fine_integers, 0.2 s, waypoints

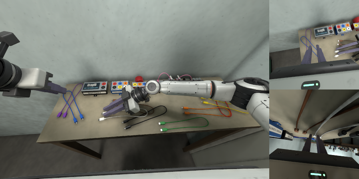R 383 127 896, -15 85 -50, -99 -17 0, 21. L 411 291 1034, 47 0 -88, 0 -100 -1, 21. Base. Head -2 50. Camera 147 -3 1339, 65 -3 -76, -4 -100 0
38332,12736,89643,-17362,14688,10038,2079,41059,29095,103386,-30449,69,-7556,2055,0,0,0,-399,8686

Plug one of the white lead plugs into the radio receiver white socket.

38333,12743,89682,-17318,14755,9983,0,41079,29045,103411,-30416,57,-7531,2055,5,-2,-3,-404,8681
